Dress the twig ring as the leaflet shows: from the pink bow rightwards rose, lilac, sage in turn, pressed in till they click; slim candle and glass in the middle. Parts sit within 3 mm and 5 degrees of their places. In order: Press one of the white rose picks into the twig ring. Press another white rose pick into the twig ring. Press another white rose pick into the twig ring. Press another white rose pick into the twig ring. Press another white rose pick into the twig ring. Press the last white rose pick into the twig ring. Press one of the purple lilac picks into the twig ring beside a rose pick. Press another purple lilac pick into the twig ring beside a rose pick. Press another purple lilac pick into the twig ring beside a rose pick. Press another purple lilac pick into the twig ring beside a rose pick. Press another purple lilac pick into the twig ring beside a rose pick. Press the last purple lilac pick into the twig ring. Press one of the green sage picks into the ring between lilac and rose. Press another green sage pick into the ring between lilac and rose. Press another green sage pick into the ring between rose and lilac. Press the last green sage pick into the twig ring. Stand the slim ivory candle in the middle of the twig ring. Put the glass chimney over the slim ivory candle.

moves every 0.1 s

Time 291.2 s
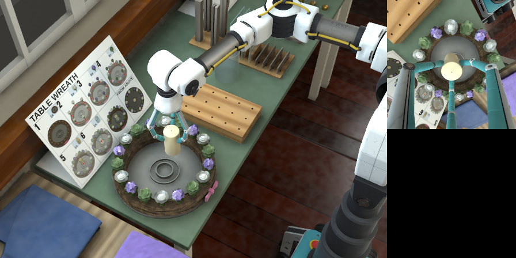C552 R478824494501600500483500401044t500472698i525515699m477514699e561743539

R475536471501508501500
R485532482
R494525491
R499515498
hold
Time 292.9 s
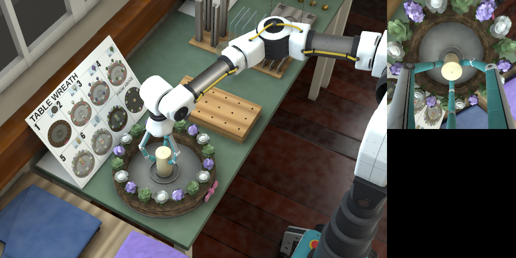C552 R473840488500600499479499402044t500472698i525515699m477514699e556754528

R501505498
R501506498
R500506498
R500506499
R501506499
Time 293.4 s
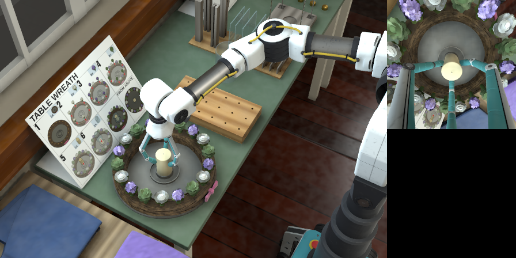C552 R473842488500600499478499402044t500472698i525515699m478514699e556755527

R501498499
hold
hold
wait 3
Rt500510498i484492495m515492496
Rt500501500i498499500m501499500
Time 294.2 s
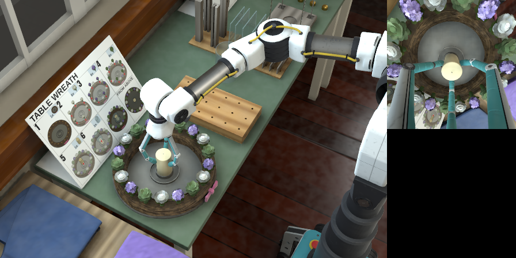C552 R473842488500600499478499402044t500472698i525515699m477514699e556755528

Rt500499500i501500500m499500500
Rt500499500i501501500m499501500
Rt500498500i501501500m499501500
Rt500498500i502501500m498501500
Rt500491500i507503500m492505500
Rt500491501i508504500m490505500
Rt500493501
hold
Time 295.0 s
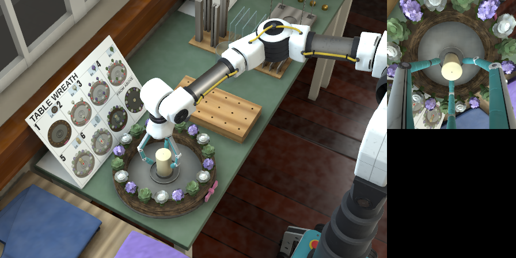C552 R473842488500600499478499402067t500460699i535520700m466520699e556755528

Rt500499500
Rt500499500
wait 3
R501498499
R501493499
R500483499
R502474502
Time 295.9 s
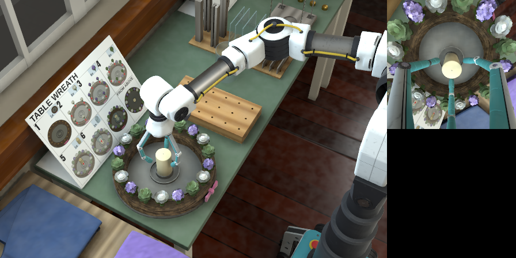C552 R473839488500600499478499402069t500459700i535521700m465520699e556754528

R506468508
R513469522500497500500t500495500i505502500m495503500
R521474541500494500500t500490500i509505500m490505500e519484541
R529481557501492500500t500485500i513508500m486508500e529487552
R534486566501492500500t500484500i514508500m486508500e534489555
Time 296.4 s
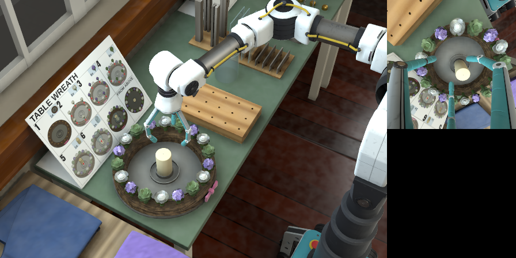C552 R479828501499600499484499401090t500449700i544525700m456525699e562748542

R537489568500492499500e540493554
R537491569500492499500e542494550
R537491570500492499500i502501500e543495546
R537491570500492499500e545495542
R537491570501492499500e546496538
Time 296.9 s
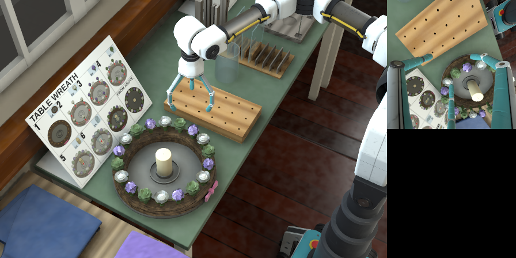C552 R497824535500600499498499400111t500438700i554531700m447531699e582744565

R536490569501493500500e546495534
R536491569501493500500e545496530
R536490569501493500500e544496526
R537491570500493499500e544497523
R537491570500492499500e541497519
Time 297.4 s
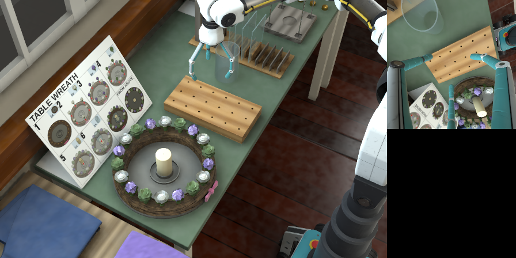C552 R512821564499600500508500400111t500438700i554531700m447531699e603742578

R536492569501492499500e539498516
R535492567501492500500e535498513
R532497561501493500500e530500510
R527503552501494500500
R520511537501496500500
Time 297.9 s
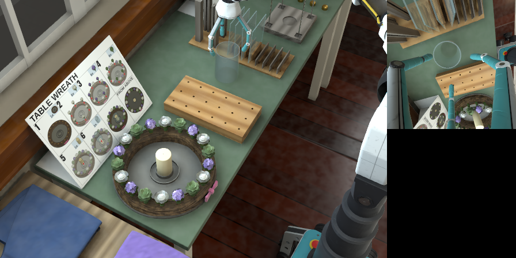C552 R528820595500600500520500402111t500438700i554531700m447531699e619741584

R512516520
R505515508501499500500
R502509501
hold
R500500498
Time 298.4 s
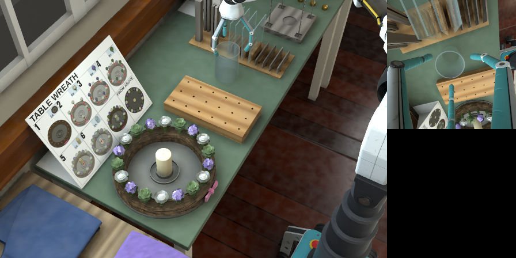C552 R530825599500600500521500402111t500438700i554531700m447531699e621744585

hold
hold
R499506498
R499514499
R498522499
R498525499499500500500
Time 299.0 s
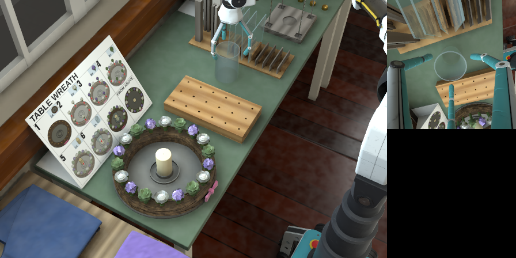C552 R529831599500600500521500402111t500438700i554531700m447531699e620746584

R499526499
R499525499
R500521498e496508499
R500516498t500503500i498499500m503498500
R501508499t500505500i496498500m505497500
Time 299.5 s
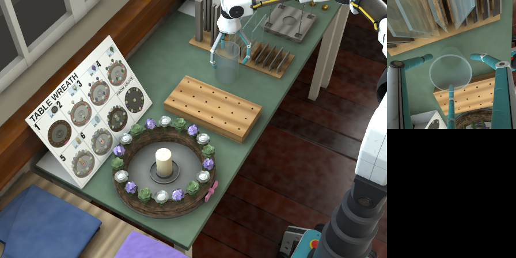C552 R529841599500600499521499402109t500439700i553530700m448530699e618750584

R501502499
Rt500505500i496498500m505497500
Rt500505500i496498500m505497500
Rt500505500i496498500m505497500
Rt500505500i496497500m505497500
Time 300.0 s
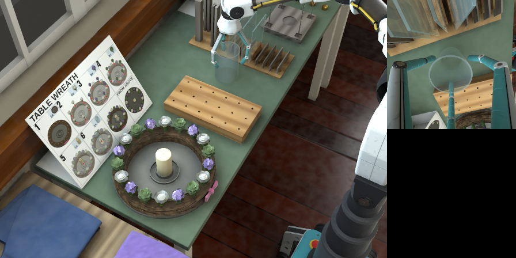C552 R529841599500600499521499402093t500447700i547527700m456525699e619751584

Rt500505500i496497500m505498500
Rt500500499i496497500m504498500
Rt500499500i496498500m500500501
Ri496498500
Ri496498500
R500499499t500506500i494497499m507496499
Rt500515499i484491498m518490497
Rt500522497i474485495m527484494
Rt500522497i472484494m528483494
Ri472484494m527483494
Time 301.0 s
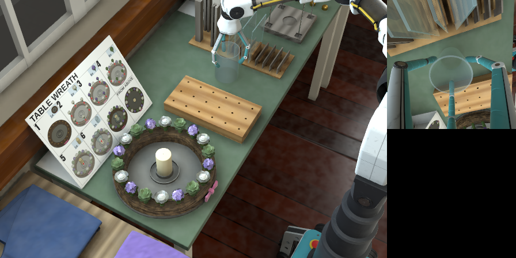C552 R529841599500600499521499402083t500451699i541524699m460525699e618751584

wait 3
R500496498
R499486496
R497473492501501500500
R491462479501504500500
R484458464500507500500
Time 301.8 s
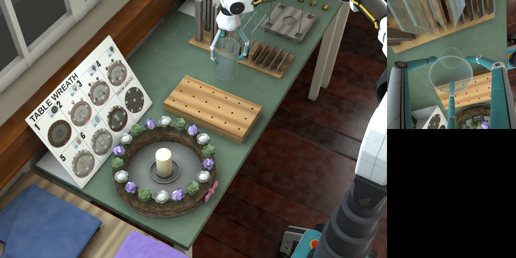C552 R527833595500600500519500402083t500451699i541524699m460525699e618748584

R476461451500509500500e479485494
R473466445500510500500e475485492
R472471441500510500500e472488490
R472475440500510500500e469491488
R471477439500510500500e465491485
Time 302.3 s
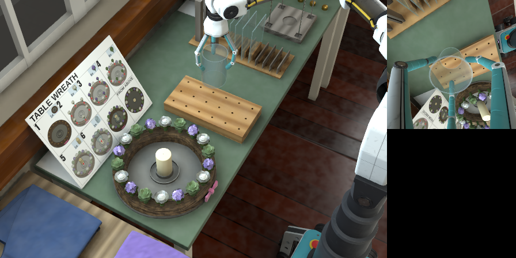C552 R514820571500600500503500400083t500451699i541524699m460525699e608742580

R470479438500509500500e462492482
R470480437499509500500e462493480
R470481437499509500500e461492477
R470482437499509500500
R470483437500508500500
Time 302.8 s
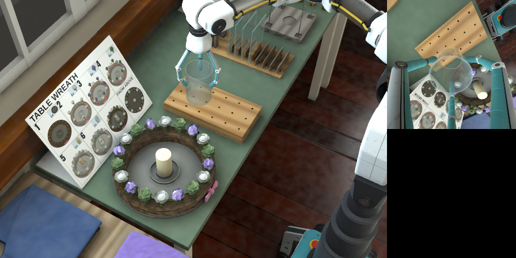C552 R501812544500600499489499401083t500451699i541524699m460525699e591738571

R470484437500508500500
R470485437500508500500e460493465
R469485437500509501500e462492463
R470487436500509501500e462492459
R470489436500510501500
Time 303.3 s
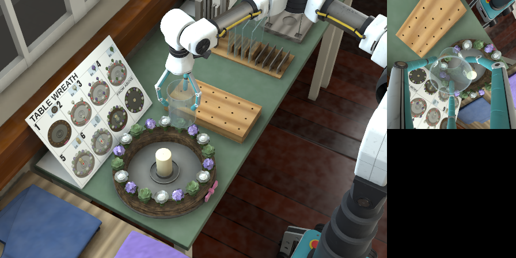C552 R487807516500600500476500403083t500451699i541524699m460524699e573735555

R470491436500510501500
R470496437500510500500
R472502440500510500500
R477512452500508500500e477507456
R485524466500505501500e484511469
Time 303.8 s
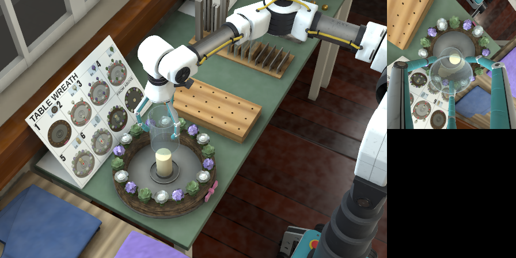C552 R474808491501600500463500407083t500451699i541524699m459525699e558736533

R492536482
R497545492
R500548498
R501547499
R501538499
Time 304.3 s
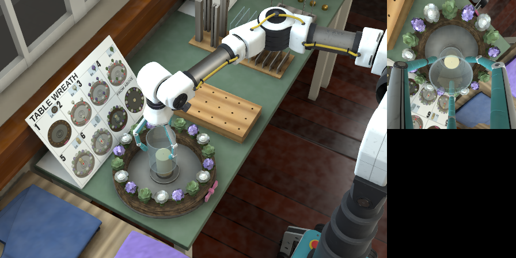C552 R472828488500600500462500408083t500451699i541524699m460524699e556746529

R502529499i472485494
R501516499
hold
hold
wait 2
R502501498
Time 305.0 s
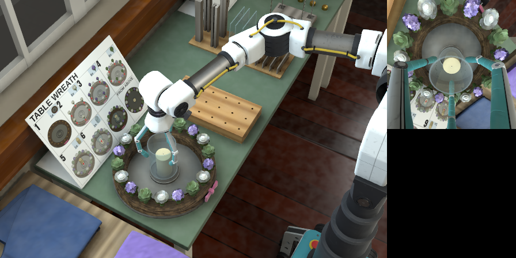C552 R472835488500600500462499408083t500451699i540524699m459524699e556751528

R502503498
R503504498e499501499
R502504498e498500498
R502504498
R501505498
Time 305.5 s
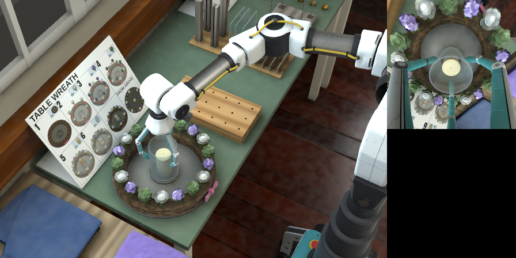C552 R473837488500600500462500408083t500451699i540524699m459524699e556751528

R501505499
R501506499
R501505499m528484495
R501505499
R500505499
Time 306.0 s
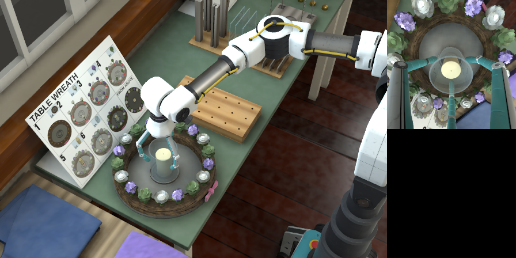C552 R473840488500600499462499408083t500451699i540524699m459525699e556753528

R501498499
hold
hold
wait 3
Rt500519498i474484495m527485495
R500499498t500509499i487492498m513493498
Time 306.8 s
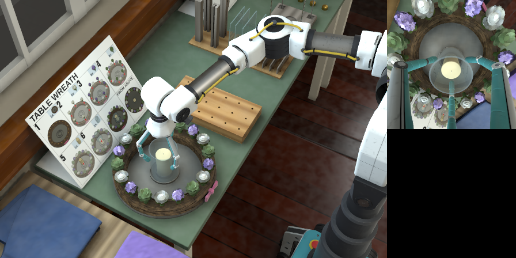C552 R473840488500600499462499408083t500451699i540524699m459525700e556753528

Rt500499500i500501500m500500501
Ri501501500m499500500
Rt500499500i501501500m498501500
Rt500499500i501501500
Rt500497500i502502500m497502500
Rt500491500i508505500m492504500
Rt500488500i512506500m489506500
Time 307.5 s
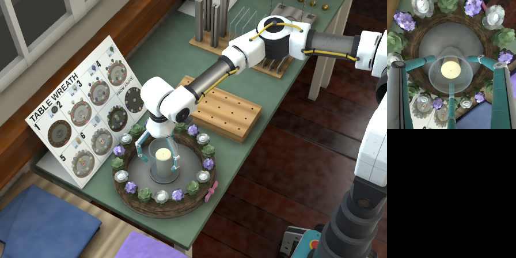C552 R473840488500600499462499408100t500442699i547528699m452529700e556753528

Rt500492500m491504500
hold
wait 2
R501498499
hold
hold
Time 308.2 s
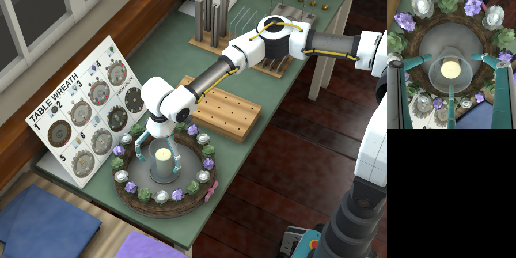C552 R473840488500600500462499408113t500437699i555532699m446531700e556753528

R500498499
R500491499
R500479499
R501464499
R501451499
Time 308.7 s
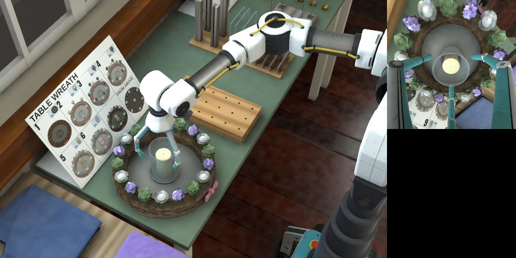C552 R473834488500600500462499408113t500437699i555532699m446531700e556750529

R501443499e498469501
R501440498
R501447498
R501458498
R500474499
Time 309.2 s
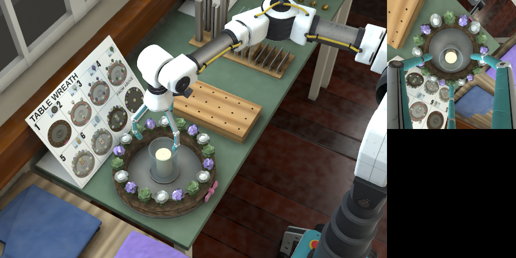C552 R473811488499600500462499408114t500437699i555532699m445531700e556738530

R500487499
hold
hold
hold
hold
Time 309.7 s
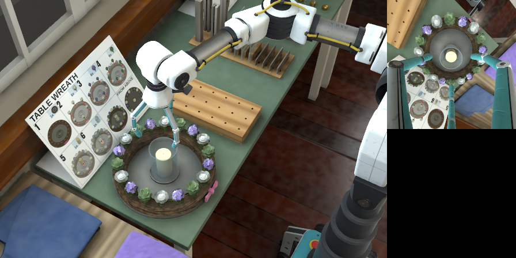C552 R473807488500600499462499408114t500437699i555532699m445531700e556736530

hold
hold
hold
hold
hold
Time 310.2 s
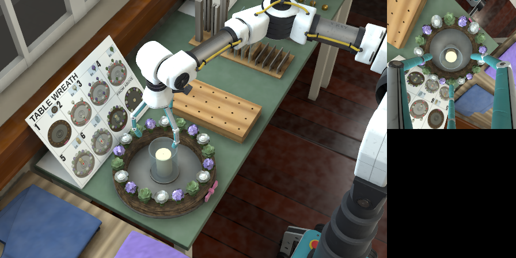C552 R473807488500600500462499408114t500437699i555532699m445531700e556736530

done
